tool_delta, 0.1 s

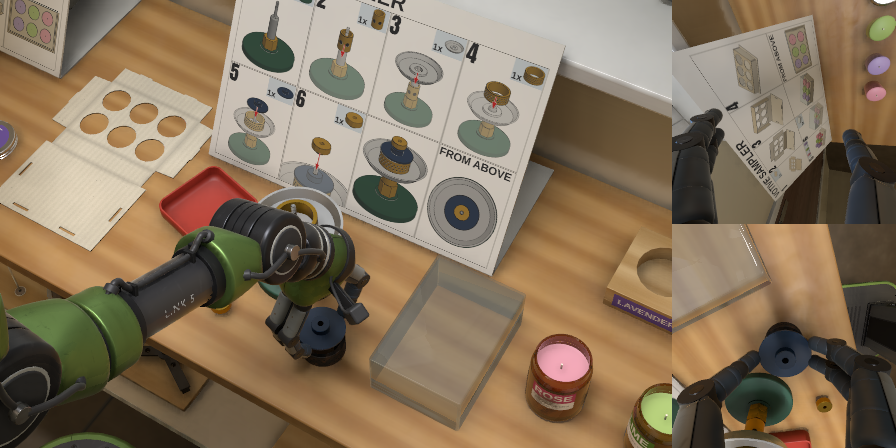R -66 1104 681, -2 100 -1, -77 -2 -64, 51, tips 0 -34 145, 12 34 146, -12 34 146. L -545 874 1200, 8 89 44, -79 33 -51, 126, tips 0 75 145, 12 -74 147, -12 -74 147. Base. Camera 1154, -4 80 60, 100 4 0

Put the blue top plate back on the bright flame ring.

R500500495500500500486t500505499i500496499m500496499 L500500500500500500500m500500500 B500500500
